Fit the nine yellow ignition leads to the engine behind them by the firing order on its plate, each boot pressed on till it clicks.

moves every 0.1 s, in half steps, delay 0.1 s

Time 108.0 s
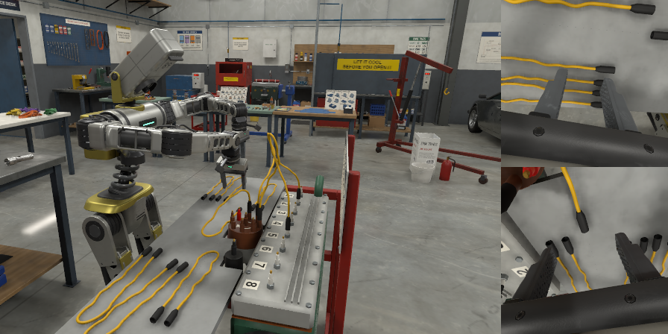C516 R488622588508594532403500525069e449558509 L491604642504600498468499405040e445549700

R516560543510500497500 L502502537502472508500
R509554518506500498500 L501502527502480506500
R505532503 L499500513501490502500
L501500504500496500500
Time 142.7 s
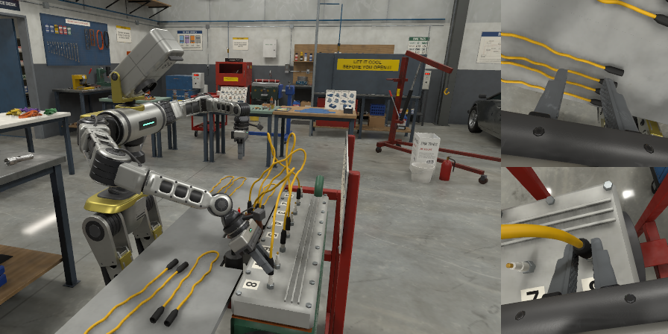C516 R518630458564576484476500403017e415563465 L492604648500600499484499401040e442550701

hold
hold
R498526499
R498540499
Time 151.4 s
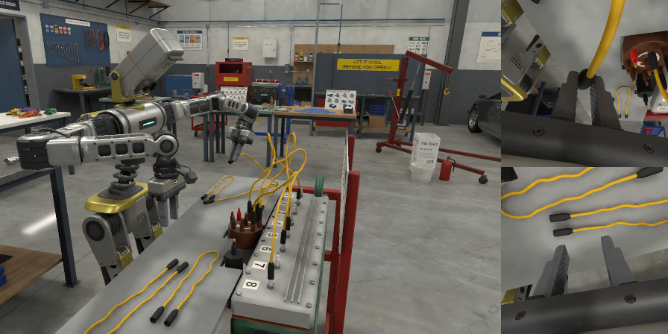C516 R448603473500600500467500406039e378551454 L483597605470590468573501432016e463545684

L492512488516530483500e524482466
Re500492500 L492512488515532481500e520478467
L494512487513532480500
L494512485511530480500
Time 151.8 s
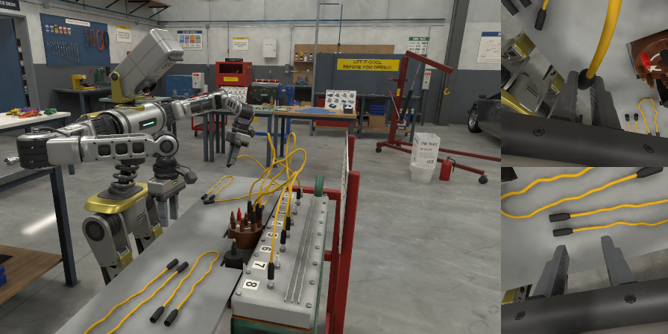C516 R448603473500600500467500406039e378550454 L481599602477596485555500416016e468541677

L492512486511530480500
L492510488511530480500
L494510487509530479500
L494512485509532479500
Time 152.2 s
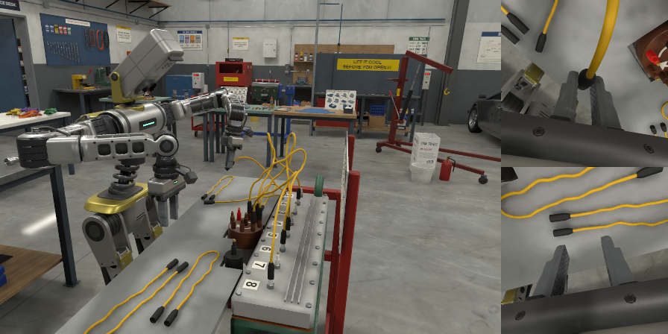C516 R448604473500600500467500406039e378550454 L480602599490599496535500406016e471539671

L494512485506532478500
L494510485504530478500
L494510485504530476500
L493510483502530477500e506486478
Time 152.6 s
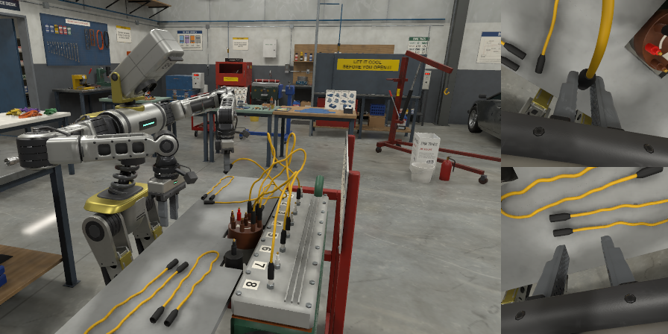C516 R448603473500600500467500406039e378550454 L478604595506600501512500401016e473538666

L496512478502530477500
L497512474500530477500
L498512463497530476500
L502510454497528474500
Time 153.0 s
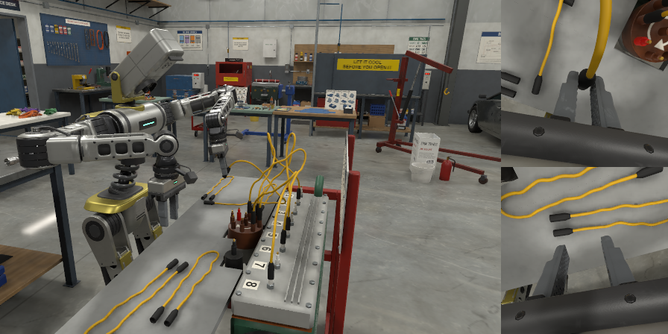C516 R448604473500600500467500406039e378550454 L478607589524597498489500401016e475536660

L504512441494528472500
R500500500 L507512429492528473500
L512512416492526473500
L514512403492524471500e515508411
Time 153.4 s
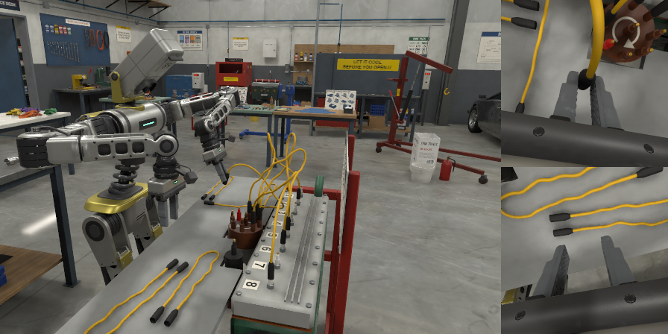C516 R448603473500600500467500406039e378550454 L479610574541590487469500405016e479538646

L515512392490524472500e509510406
L519514389486522473500e502518410
L524530402488518478500
L529544419491514484500
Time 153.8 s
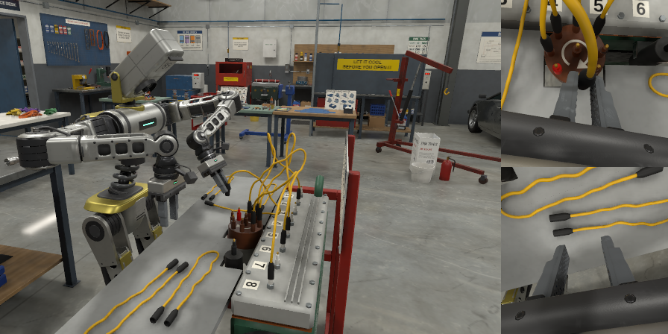C516 R448604473500600500467500406039e378550454 L483614552554579473455500411016e480542627

L540548443495508489500
L546546464
L547532474e500522485
L542518480e499510488
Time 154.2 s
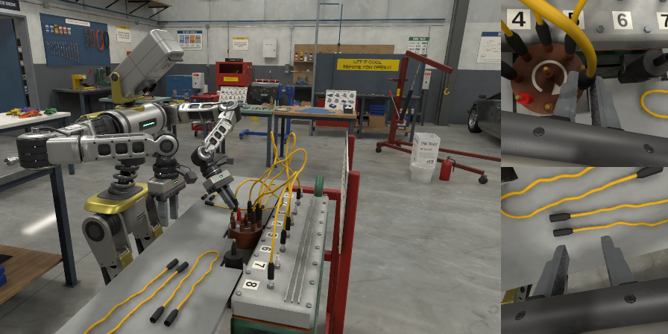C516 R448603473500600500467500406039e378549454 L492623542557576469452501413016e480550621

L526508489e498500492
hold
hold
L500498500
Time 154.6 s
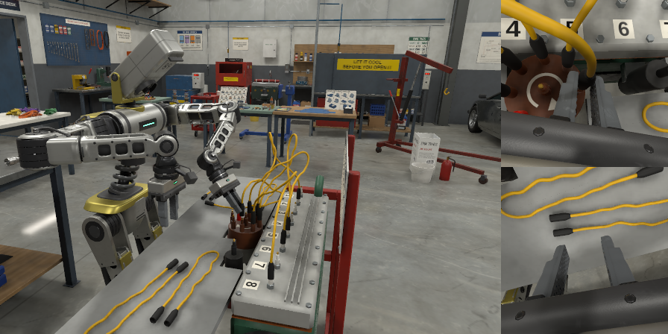C516 R448603473500600500467500406039e378550454 L495624540557576469451500413016e480550620

hold
hold
hold
hold
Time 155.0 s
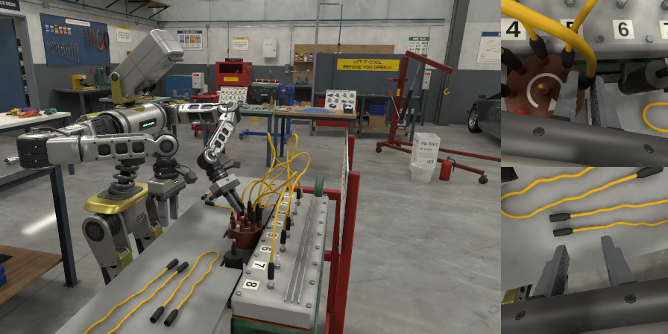C516 R448603473500600500467500406039e378550454 L495624540557576469452500413016e480550620

hold
hold
L500508500
L500516500
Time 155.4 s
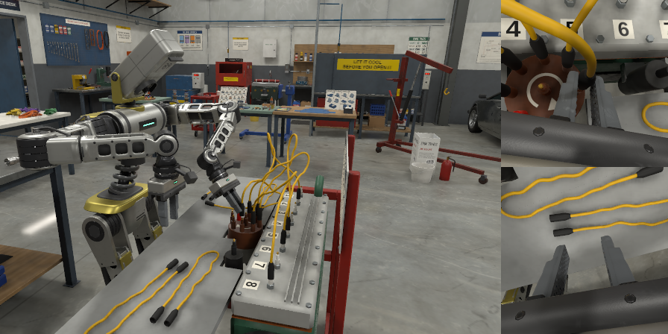C516 R448603473500600500467500406039e378550454 L495625540557576469452500412016e480550620

L500520500
L500518500
L500518500
L500516500
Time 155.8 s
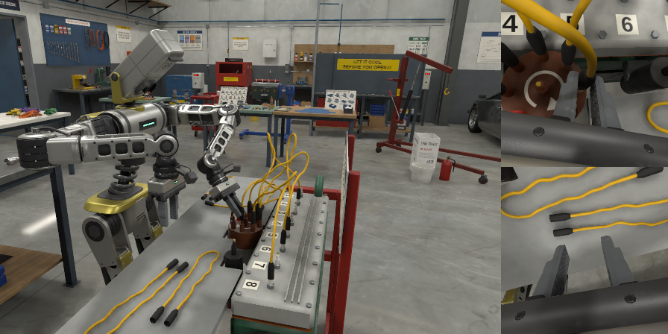C516 R448603473500600500467500406039e378550454 L495629540557576469452501412016e480553619

L500514500
L498514501
L498514501501502502500
hold
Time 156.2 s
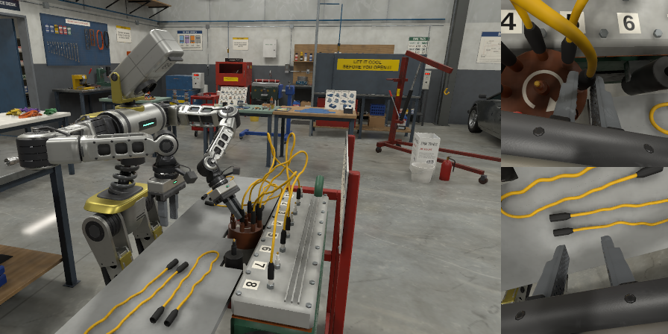C516 R448603473500600500467500406039e378550454 L496630540558575468451501413016e480555619

hold
hold
hold
L496520501
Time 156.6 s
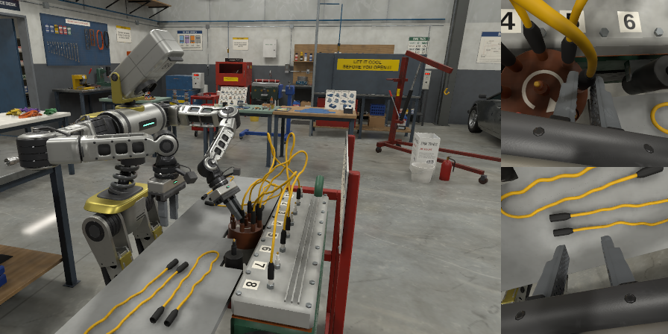C516 R448603473500600500467500406039e378550454 L496631540557575468451500413016e480555619

L496534501
L496540501
L496546501
L496542501
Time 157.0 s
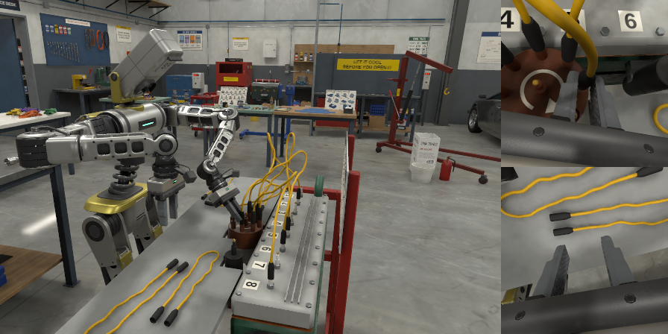C516 R447603473500600500467500406039e378550454 L496632540559574467451501413016e480557619

L496546501
hold
L496544501
L496532501e498504494
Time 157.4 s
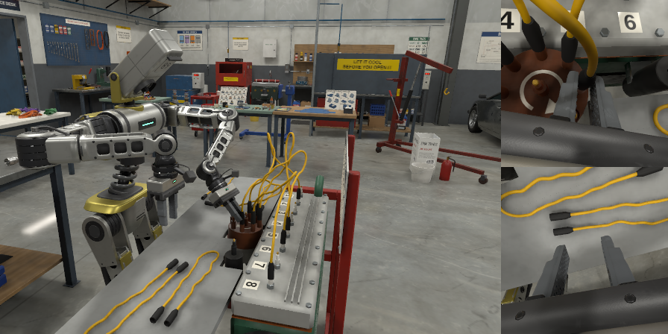C516 R447603473501600500467500406039e378550454 L496632540560573467451501413016e480558619

L496518501e499496498
L496508501e500492500
L496498501
L496496501
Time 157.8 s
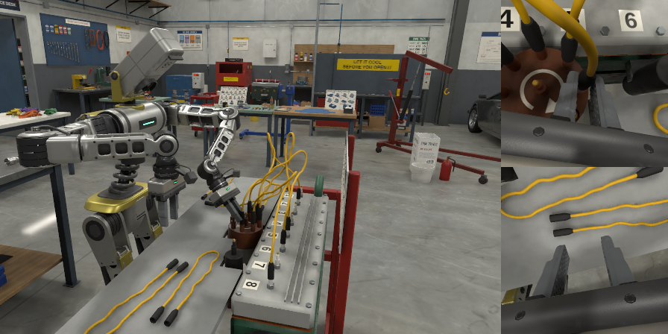C516 R448604473500600500467500406039e378549454 L496632540558575468451500413016e480556619

hold
hold
L496496501501500502511
hold
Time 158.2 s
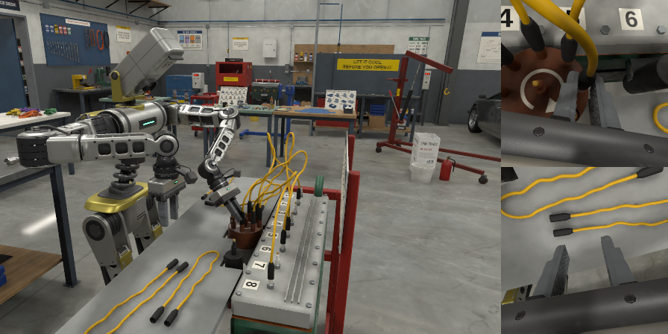C516 R448603473500600500467500406039e378549454 L496632540557576468451500413026e480555619

hold
hold
L493492504
L477474513
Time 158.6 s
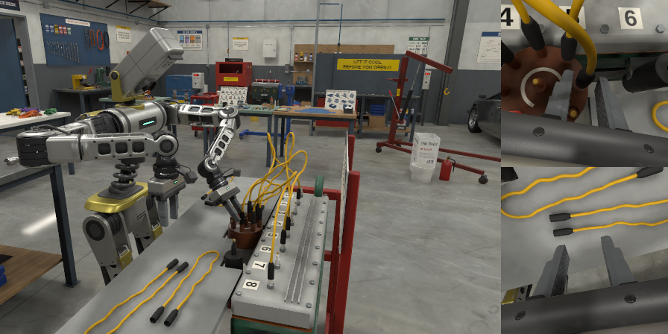C516 R448603473500600500467500406039e378549454 L495631541556576468451500413027e480555619

L462454521
L455436525e500454516
L454430538502496501500e501448525
L458434557505492509500e499446540
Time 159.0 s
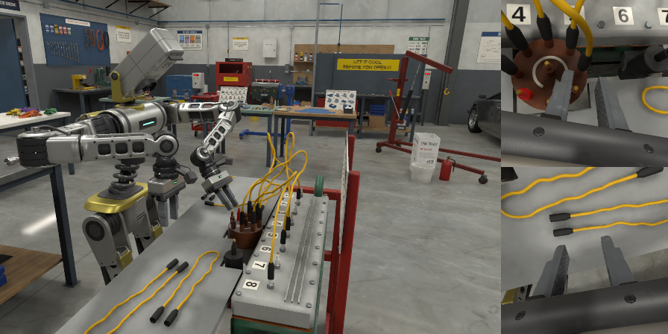C516 R448604473500600500467500406039e378550454 L486619547556577469452500412027e480546624

L466448578509486516500
L477468596510482522500
L485482604511478526500
L488490605512476528500e491480586
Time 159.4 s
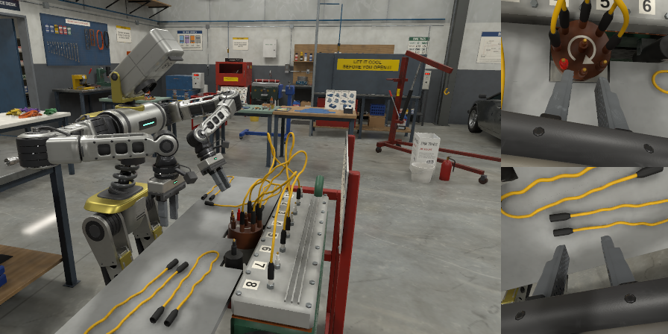C516 R448603473500600500467500406039e378550454 L480610566547586481463500407027e480539639

L487494593512480530503
L483500580512486534500
L482506563512494536505
L481512545512504536500
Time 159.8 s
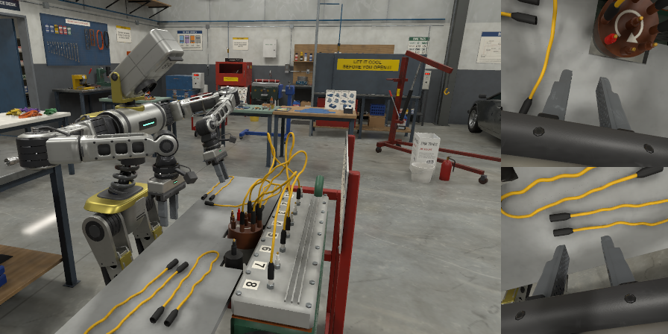C516 R448603473500600500467500406039e378550454 L477610583527596493473500404035e477537655

L480516533512508534503
L481518530512508534500
L482518532512510534500
L482516532512510534500
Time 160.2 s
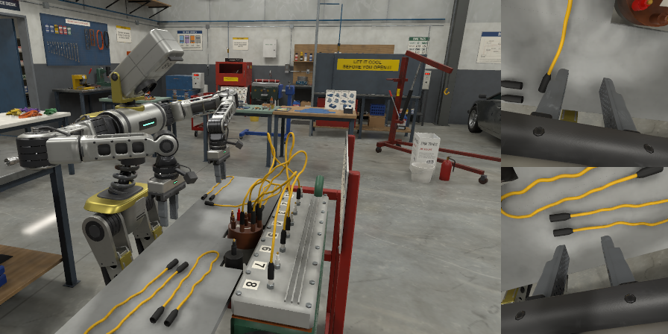C516 R448603473500600500467500406039e378550454 L472613590501600500466500406038e476541660

L479514531514510534500
L479514531514510534500e502510499
L482514532515510533504e504512493
L482514532515508533500
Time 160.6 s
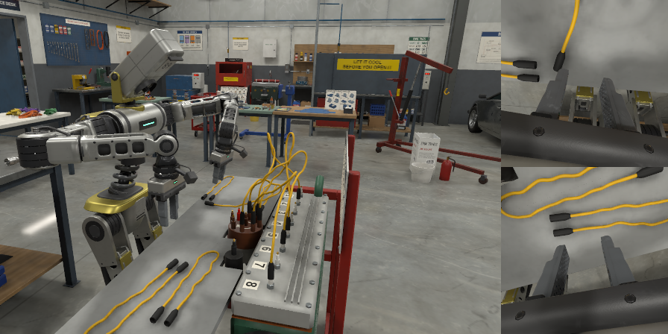C516 R448603473500600500467500406039e378550454 L468616597477597511459500409041e477544661

L480516533515508533506
L481516530515510533500
L481518530517510533510
L482518532519510532500
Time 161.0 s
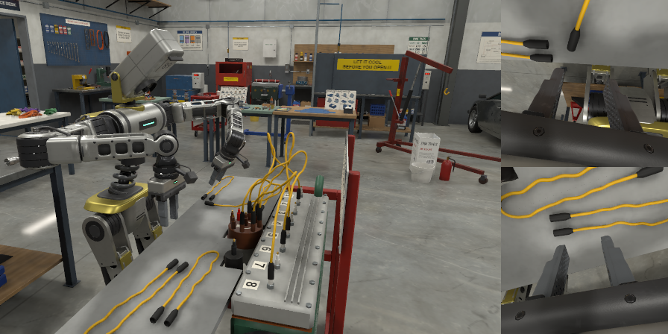C516 R448603473500600500467500406039e378550454 L464620604455586524453500412057e478550658

L482522532519510530511
L481528530516510529500
L484538525515508523500
L492548515510504514500
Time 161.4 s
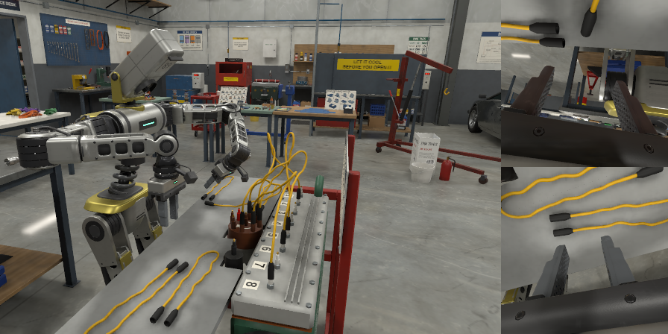C516 R448603473500600500467500406039e378550454 L460626610440571538447500415068e479557654

L496542507504502507500e502522485
L499522502
hold
hold
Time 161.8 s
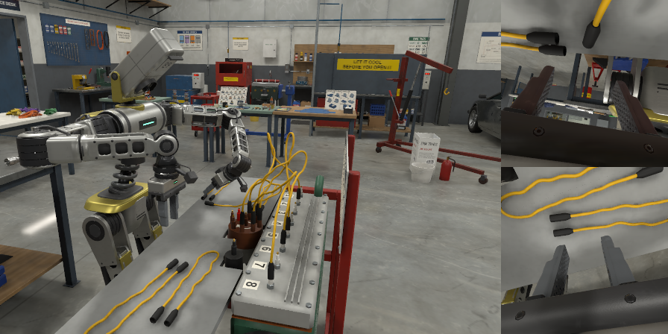C516 R448604473500600500467500406039e378549454 L460632611438568540446500416068e480560651

hold
L493522504499500498480
L486548510499500498464
L485558513
L490556509
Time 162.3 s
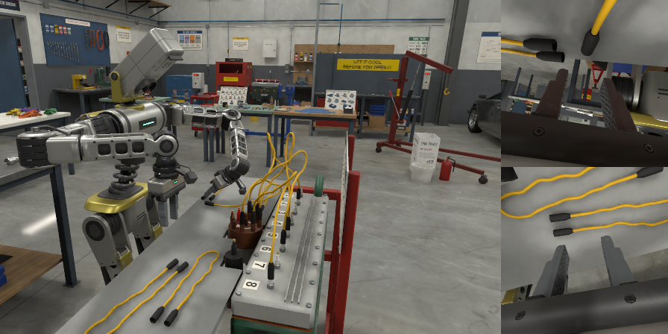C516 R448604473500600500467500406039e378549454 L458638613439568540446500416032e479565652

L495548504
L496538501
L500520500
L500506500
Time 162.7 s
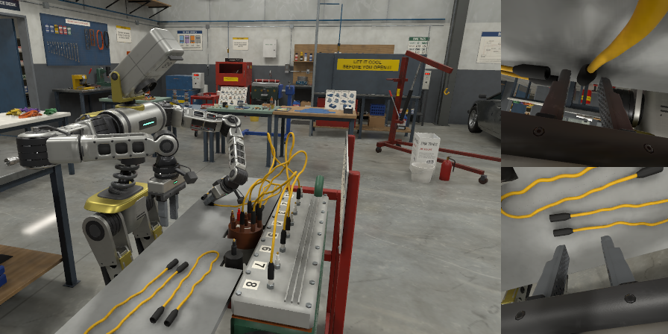C516 R448603473500600500467500406039e378549454 L457648613439568540446500416032e479569650

hold
L500500500500500500468
hold
hold
